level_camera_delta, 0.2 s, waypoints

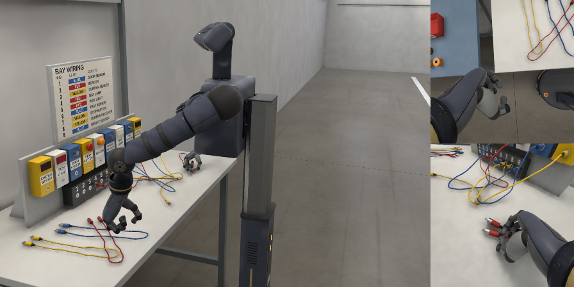R -106 807 2132, 8 88 -46, -98 0 -19, 0, tips 18 37 106, 19 55 107, 7 43 69, -10 40 61, -21 39 55. L -232 594 1116, 51 84 20, 84 -53 10, 11, tips 17 -29 107, 18 -65 107, 7 -44 74, -10 -41 66, -21 -39 59. Base. Camera 803, 1 29 96, 100 -2 0

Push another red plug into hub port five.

R501502500500500499501t501505498i501495497m500500497r500500497l500500498 L500500500500500500499t499499499i500499499m500500500r500500500l500500500 B500500500
